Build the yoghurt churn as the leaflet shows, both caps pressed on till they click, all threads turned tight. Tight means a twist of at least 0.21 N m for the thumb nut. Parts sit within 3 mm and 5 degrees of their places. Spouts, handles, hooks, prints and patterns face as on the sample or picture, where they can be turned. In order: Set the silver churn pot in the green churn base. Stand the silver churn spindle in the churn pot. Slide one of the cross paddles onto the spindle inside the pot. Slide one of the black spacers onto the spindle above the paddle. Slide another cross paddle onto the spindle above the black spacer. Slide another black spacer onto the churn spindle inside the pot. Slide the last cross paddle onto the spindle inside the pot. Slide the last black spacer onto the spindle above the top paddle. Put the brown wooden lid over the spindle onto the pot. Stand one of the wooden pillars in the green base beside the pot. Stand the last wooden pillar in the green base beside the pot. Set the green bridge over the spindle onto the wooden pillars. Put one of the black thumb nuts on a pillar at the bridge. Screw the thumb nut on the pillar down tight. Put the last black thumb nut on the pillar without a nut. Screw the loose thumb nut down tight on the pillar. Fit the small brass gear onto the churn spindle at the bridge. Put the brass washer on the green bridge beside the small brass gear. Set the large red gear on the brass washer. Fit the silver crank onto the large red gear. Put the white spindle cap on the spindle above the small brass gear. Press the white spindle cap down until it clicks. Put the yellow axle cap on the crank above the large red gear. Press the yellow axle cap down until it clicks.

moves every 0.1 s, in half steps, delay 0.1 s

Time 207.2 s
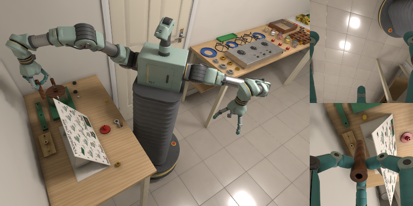C548 R363683438500600500596500473018t500479632i513508632m487507632e431615449 L620709415500600500403500522142t500582647i571459647m429459647e667683457

R498560598500492500500e485484534
R498580593502490499500
R499588586500492500500
R499582574500492500500
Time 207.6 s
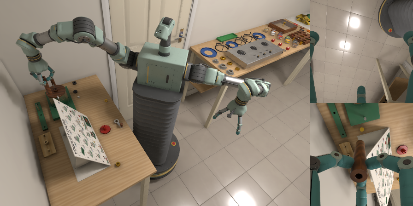C548 R363693454500600500598500478018t500479632i514508632m487507632e430612455 L620709415500600500403500522142t500582647i571459647m429459647e667682457

R499568558
R500546539
R501524522
hold
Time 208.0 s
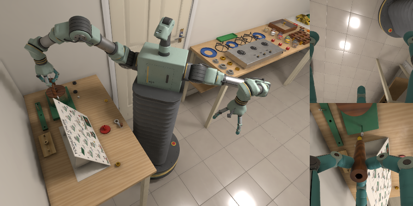C548 R362704463500600500598500480018t500479632i514508632m487507632e425613459 L620709415500600500403500522142t500582647i571459647m429459647e667682457

hold
hold
hold
R498516517
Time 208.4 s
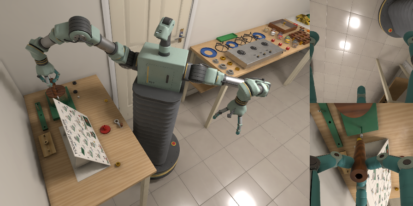C548 R363705463500600500598500480018t500479632i514508632m487507632e424613459 L620709415500600500403500522142t500582647i571459647m429459647e667682457

R497530527
R498532529
Ri484491487
hold
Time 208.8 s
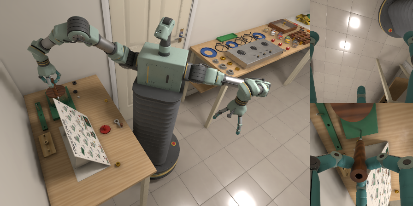C548 R363709467500600500598500480018t500479632i514508632m487507632e422614460 L620709415500600500403500522142t500582647i571459647m429459647e667682457

hold
hold
hold
hold
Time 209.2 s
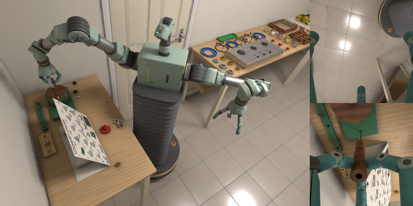C548 R363709467500600500598500480018t500479632i513508632m487507632e422614460 L620709415500600500403500522142t500582647i571459647m429459647e667682457

R501498502
R501500502
R501506502
R501510502
R501512502
R501512502
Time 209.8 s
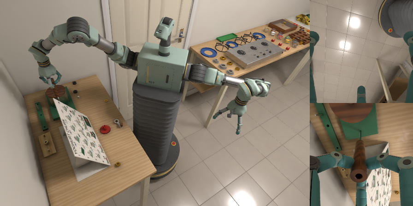C548 R363710467500600500598500480018t500479632i513508632m487507632e422614460 L620709415500600500403500522142t500582647i571459647m429459647e667682457

R499512503
R500514504
R500514504
R502514503
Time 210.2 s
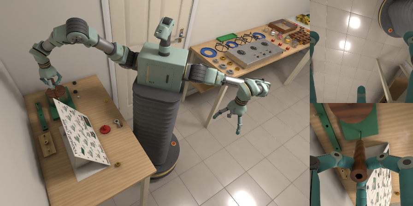C548 R363713467500600500598500480018t500479632i513508632m487507632e421615459 L620709415500600500403500522142t500582647i571459647m429459647e667682457

R501514502
R499514503
R499512503
R499512503
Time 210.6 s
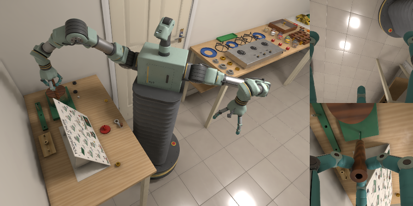C548 R363715467500600500598500480018t500479632i513508632m487507632e420616459 L620709415500600500403500522142t500582647i571459647m429459647e667682457

R501510502
hold
hold
hold
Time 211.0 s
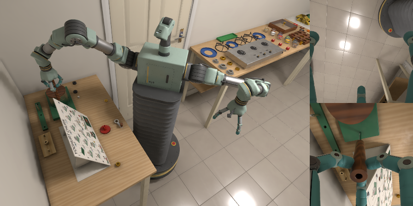C548 R363717467500600500598500480018t500479632i513508632m487507632e419617459 L620709415500600500403500522142t500582647i571459647m429459647e667682457

hold
R501520502
R500544500
R500570500e467534494
R499584498e460542495
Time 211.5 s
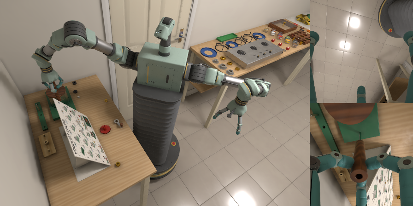C548 R363721467500600500598500480018t500479632i513508632m487507632e418618458 L621709415500600500403500522142t500582647i571459647m429459647e667682457

R500592500t500510495e457546497
R501596502e456552495
R501592502e457554497
R501586502e459552501
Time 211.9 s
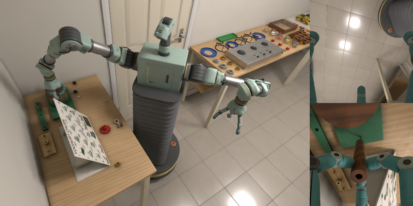C548 R363736466500600500598500480018t500479632i513508632m487507632e411625458 L620709415500600500403500522142t500582647i571459647m429459647e667682457

R501572502
R501558502
R501534502
R501516502
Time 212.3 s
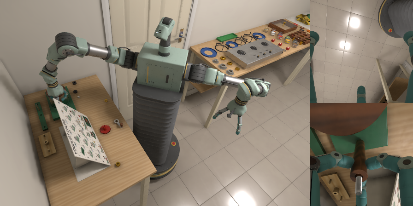C548 R363749466500600500598500480018t500479632i513508632m487507632e405633458 L620709415500600500403500522142t500582647i571459647m429459647e667683457

hold
hold
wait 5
Rt500505498i491495494m508495495
Rt500500499i499500500m501500500
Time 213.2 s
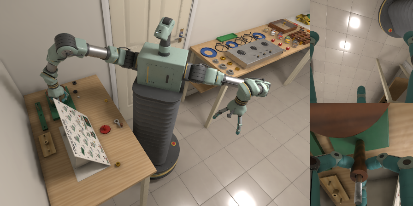C548 R363750466500600500598500480018t500479632i513508632m487507632e404635458 L620709415500600500403500522142t500582647i571459647m429459647e667682457

R500498500t500498500i501501500m499501500
Rt500497500i503501500m497501500
Rt500497500i504502500m497502500
R501498502t500494500i508504500m491505500
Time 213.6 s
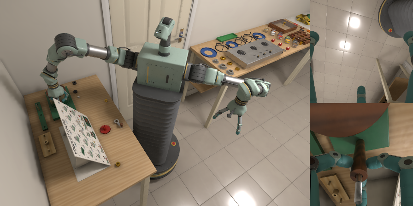C548 R363750466500600500598500480022t500476632i515509633m486508633e404635458 L620709415500600500403500522142t500582647i571459647m429459647e667682457

Rt500496500i507504500
Rt500500501m494503500
hold
Rt500502500
